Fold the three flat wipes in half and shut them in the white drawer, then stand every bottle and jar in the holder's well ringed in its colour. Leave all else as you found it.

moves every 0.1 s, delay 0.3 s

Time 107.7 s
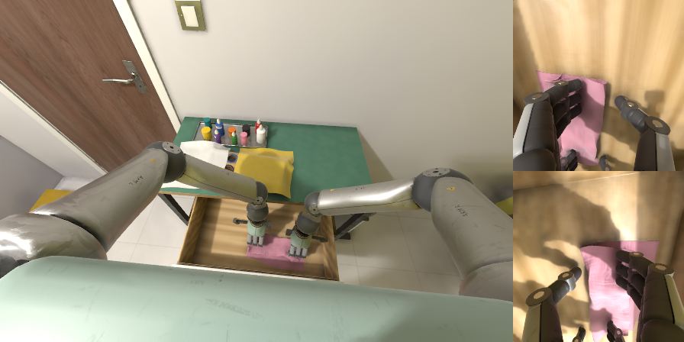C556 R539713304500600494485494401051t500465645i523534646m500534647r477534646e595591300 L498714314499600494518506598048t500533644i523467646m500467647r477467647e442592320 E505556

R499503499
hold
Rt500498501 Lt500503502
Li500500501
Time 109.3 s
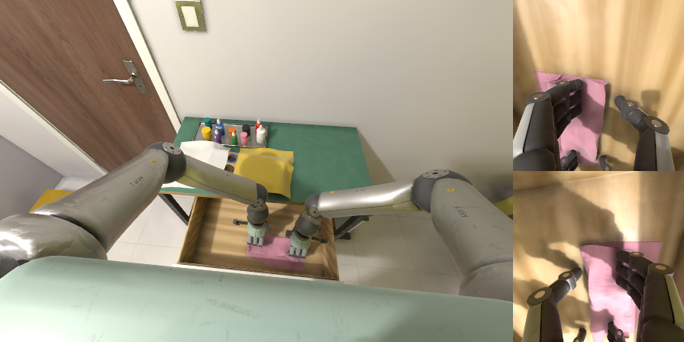C556 R539713304500600497485497401051t500465645i523534646m500534647r477534646e595592300 L499714314499600497518503598049t500534645i523468646m500467647r477467647e442593320 E505556

R500501501500500500500t500508499i500496500m500496500r500497500 Lt500491498i500504499m500504499r500504499
R499501501t500505500i500497500m500497500 L499502501t500494499i500503500m500503500r500503500
R500501501t500507499i500496499m500496499r500496499 L499502501t500493499i500504500m500504500r500503500
R500501502t500504500i500496500r500497500 Lt500496500r500502500
Rt500506499i500495500m500495500r500496500 L499502501t500495499i500504500m500504499r500503499
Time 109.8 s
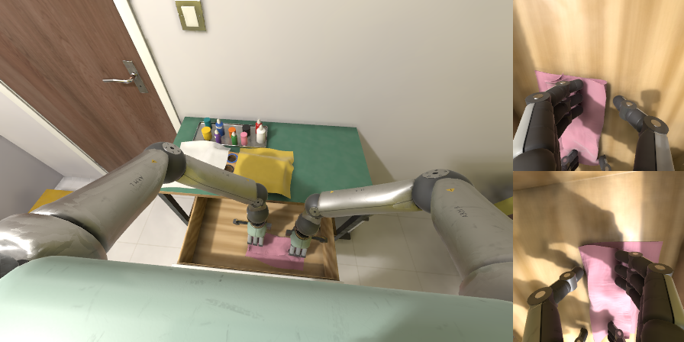C556 R540713304500600497485497401043t500470644i523532646m500531647r477532647e595592299 L499714314499600497518503598041t500529644i523470646m500470646r477470646e442593320 E505556

R500500501t500505499i500496500m500496500r500496500 L499501502t500497500i500504500m500503500r500503500
R500500501t500505499i500496500m500496500r500496500 L499501502t500496500i500505500m500504500r500503500
R500500502t500505499i500496499m500496499r500496499 L500501502t500496499m500504500r500503500
R500500502i500496500r500496500 Lt500496499i500505500m500504500r500504500
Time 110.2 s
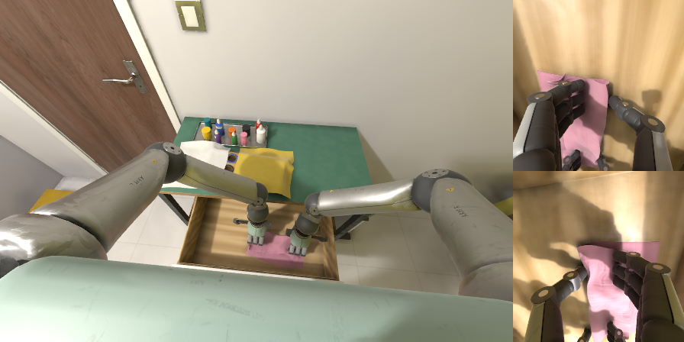C556 R540713305500600497485497401036t500474644i523529646m500528646r477529646e595592300 L499714314499600496518504598035t500525644i523472646m500472646r477473646e442593320 E505556

R500500502t500504500i500496500m500497500 L499501501t500496499i500504500m500504499
R500500502m500497500r500497500 L499501502i500504500r500503500
R500500502t500503500i500496500m500497500r500497500 L499501502t500497500m500503500r500503500
R500500502t500503500i500496500m500497500r500496500 L499501502i500503500
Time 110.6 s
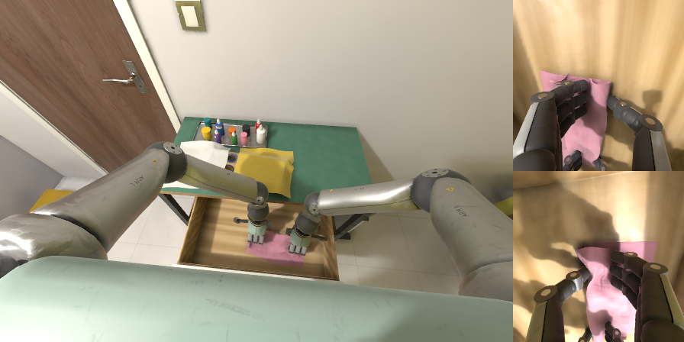C556 R540713306500600497485497401026t500479643i523525646m500523646r477524646e595591300 L499714315499600496518504598026t500520643i523477646m500476646r477477646e442593320 E505556

R501500502i500496500m500497500 L499501502t500498500i500503500m500503500r500502500
Rt500503500i500496500m500497500r500497500 L500501502t500497500r500503500
R500500501t500503500m500497500r500497500 L500501502i500503501m500503500
R500500501t500503499i500496499r500497499
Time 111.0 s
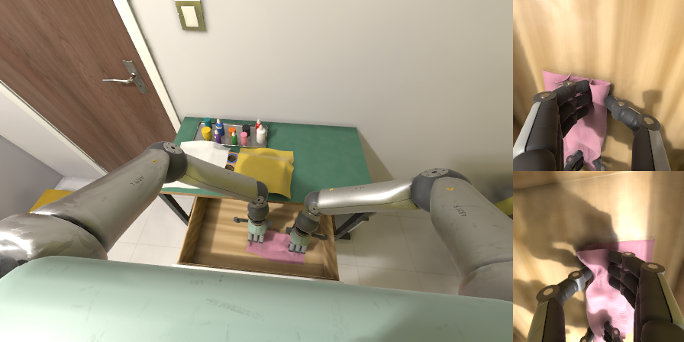C556 R540713307500600497485497401020t500482643i523522646m500520646r477521646e595591300 L499714316499600496518504598021t500517643i523480645m500479646r477479646e443593320 E505556

Rt500504499m500497499r500497499 Lt500498500i500503501m500503500r500502500
Rr500497499 Lt500497500i500503500m500503500r500503500
Ri500498500m500498500 Li500503500
Li500503500m500502500
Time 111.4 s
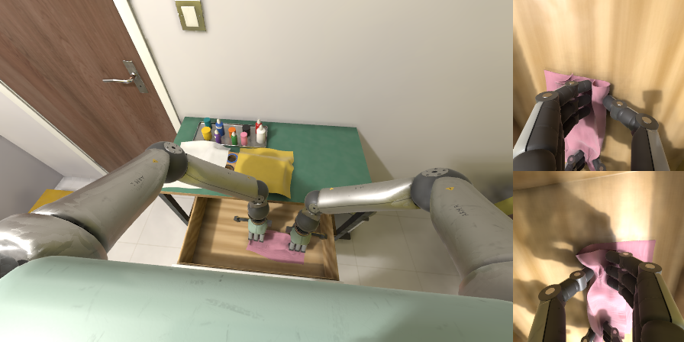C556 R540713308500600497485497401016t500484643i523518646m500518646r477519646e595591300 L499714317499600496518504598016t500515643i523482646m500482646r477481646e443592320 E505556

Ri500498500m500499500 Lt500497500i500503500m500503500r500503500
Rt500502500m500498500r500498500 Li500503500
Ri500498500 Lt500497499r500503499
Lt500497499i500503500m500503499r500503499
Rt500502500i500498500
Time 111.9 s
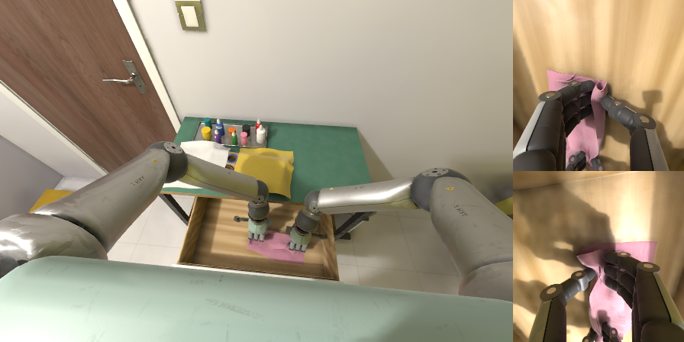C556 R540713308500600497485497401011t500487643i523516645m500516645r477516645e595591300 L499714317499600496518504598009t500512643i523486645m500485646r477485646e443592320 E505556

Rm500499500r500499500 Lt500499500m500502500
Rt500502499i500498500m500498500
Rr500498500 Lt500501500i500501500
Rt500502500i500498500 Lt500501501i500500501r500500501
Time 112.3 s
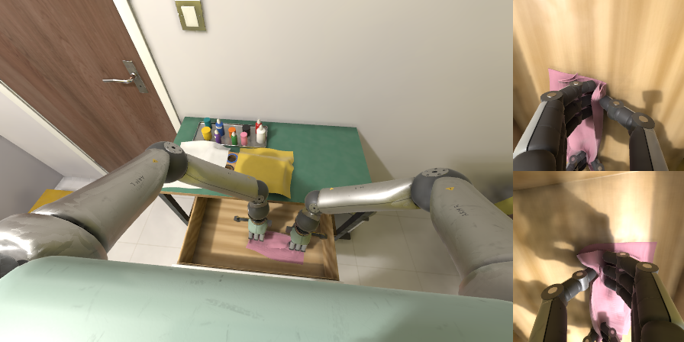C556 R540713308500600497485497401008t500488643i523515645m500514645r477515645e595591300 L499714317499600496518504598007t500511643i523487645m500486645r477487645e443592320 E505556

Lm500500501r500499501
Rm500499500 Lt500502501
Rr500499500
Rt500500501
Rt500501500i500498500m500498500 Lt500498500i500501500m500501500r500501500
Rt500502499r500498500 Lt500495498i500502499m500502499r500502499
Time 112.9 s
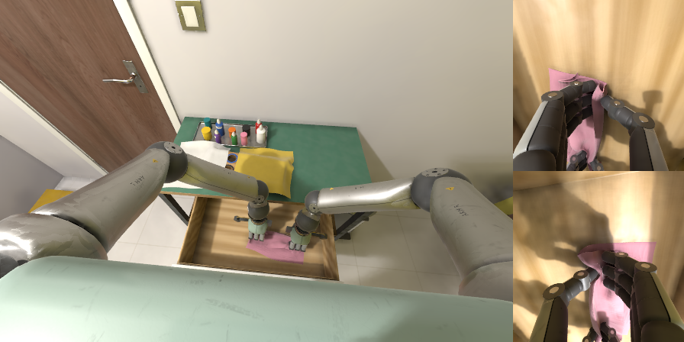C556 R540713308500600497485497401005t500490643i523513646m500513646r477513645e595591300 L499714317499600496518504598008t500513644i523488646m500487646r477487646e443592320 E505556

Rt500503499i500497500m500498500
Lt500495498i500503499m500503499r500502499
Rm500497499 Li500502500
Rt500503499r500498500
Ri500498499
hold
Lr500501500
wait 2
Li500501500r500501500
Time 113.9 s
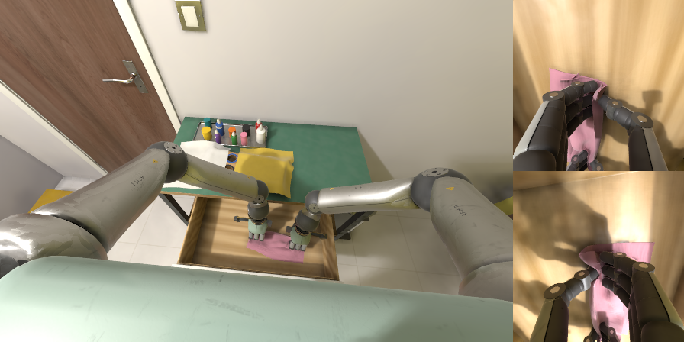C556 R540713308500600497485497401004t500490643i523511645m500512646r477511646e595591300 L499714317499600496518504598004t500509642i523490645m500488646r477489645e443592320 E505556

hold
Ri500499500
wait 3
Ri500499500
hold
hold
R500499499 L498499500
R500496499 L498497499
R499494500t500503499 L499495499
R499493500 L499493499i500501500r500501500
R499492499i500499500 L499492499
R499491499 L499491498
R499491499 L500491498t500498500m500502500
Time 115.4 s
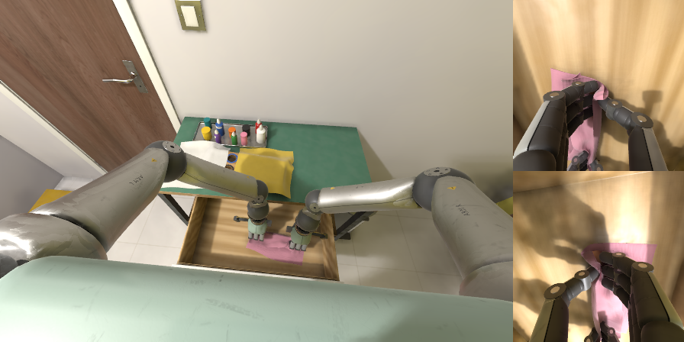C556 R540711308500600497485497401003t500491643i523510645m500512646r477510646e595590300 L499713316499600497518503598002t500508642i523490645m500488646r477489645e442591320 E505556

R499491499r500499500e501493503 L500490498
R499490499m500496500e501492504 L499489497r500501500
R499489499 L499489496i500501500
R499487497500499500500t500503499m500496499 L499488495501499500500t500498499m500503499
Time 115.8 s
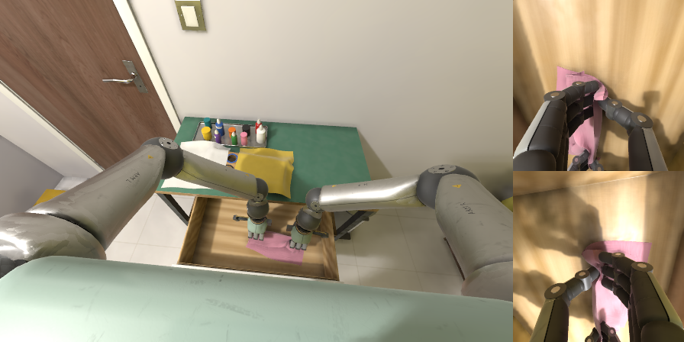C556 R540708307500600497485497401003t500492643i523509645m500512646r477510646e596588301 L499709316499600497518503598002t500508642i523491645m500489646r477490645e441589322 E505556

R499486497501499500500i500499500 L499486494r500501500
R499486496501499500500r500499500 L498486493501499500500i500501500e496491504
R499485495501499500500 L499485493501498499500
R499484495501499500500 L499485493501498500500
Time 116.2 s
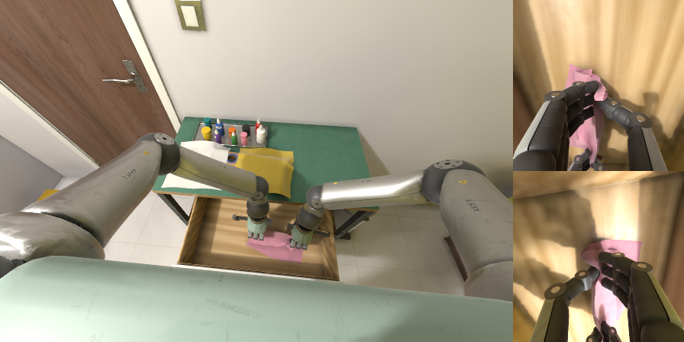C556 R540703307500600497486497401002t500492643i523509645m500511647r477510646e598585301 L499704314499600498518503598001t500508643i523492645m500489646r477490645e439587323 E505556

R499484495501499500500 L498485492501498500500t500497499r500501500
R499485495501499500500 L499485491501498500500
R499485494501499500500 L499484492
R499484494 L498484491500499500500i500501500
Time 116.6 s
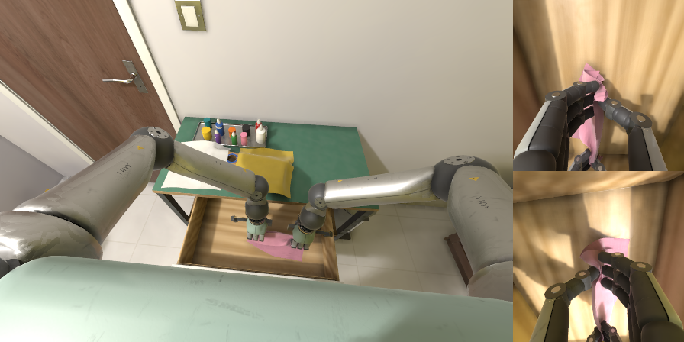C556 R539697305500600499487499401002t500492643i523509645m500511646r477509646e600582301 L498699312500600499515501599001t500508643i523492645m500489646r477491645e437584324 E505556

R499484493500499499500 L498484490500498500500
R498483492 L498483490500498500500
R498483491500499500500t500503499 L498482490m500504499
R498483491500499500500 L498483489500498500500
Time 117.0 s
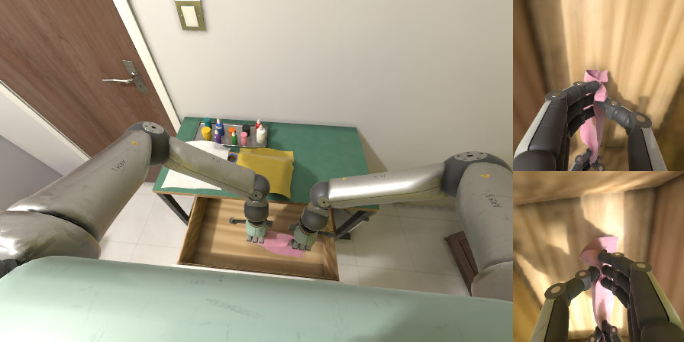C556 R539690303500600500488500401002t500492643i523508645m500511646r477509646e602579302 L498691308500600500513500599001t500508643i523492645m500489646r477491646e435581325 E505556

R499484491 L498485489
R498487493500499500500r500499499 L499488491
R499491494 L499490494500499500500
R499495496m500496499 L499494496
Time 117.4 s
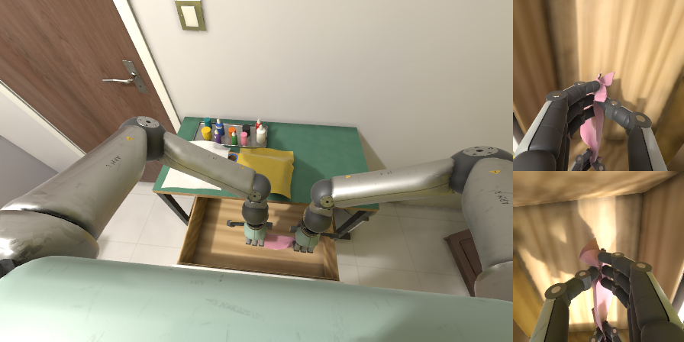C556 R538683299500600500490500401002t500492643i523508645m500512646r477509646e603575302 L497684304500600500510500600001t500508643i523493645m500489646r477491646e434578326 E505556

hold
hold
Rt500503499
hold
